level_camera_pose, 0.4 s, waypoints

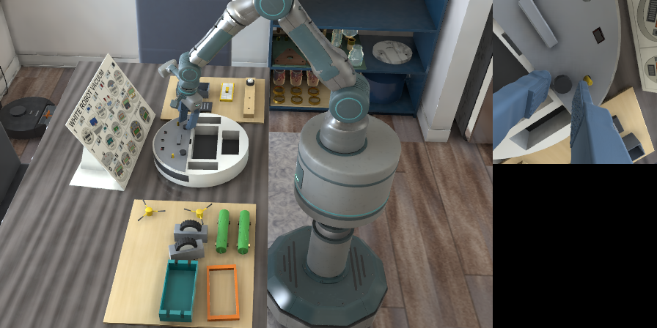R -202 1242 1600, -15 98 15, -65 -21 73, 30. Base. Camera 2103, 1 67 74, 100 -2 0
R450811650485598515435479573030 B500500500

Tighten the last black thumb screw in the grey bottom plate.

R450805643479598505406479526030
